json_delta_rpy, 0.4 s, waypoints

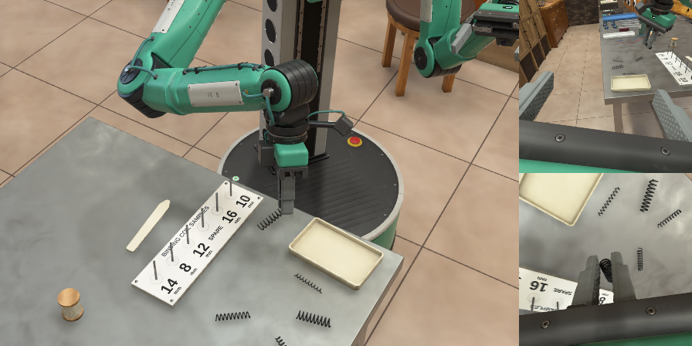R 633 -427 948, 29 -12 -95, 91 -26 31, 13. L 530 33 1066, 52 -84 -12, -84 -48 -27, 110. Camera 1375 -837 1840, -65 31 -70, 42 91 2

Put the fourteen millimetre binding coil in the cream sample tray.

{"right": {"position": {"x": 13.1, "y": 65.3, "z": -33.6}, "rotation": {"roll": -15.7, "pitch": 11.5, "yaw": 16.1}, "grip": 0.09}, "left": {"position": {"x": 0.0, "y": -0.1, "z": -0.1}, "rotation": {"roll": -0.1, "pitch": -0.1, "yaw": 0.0}}}
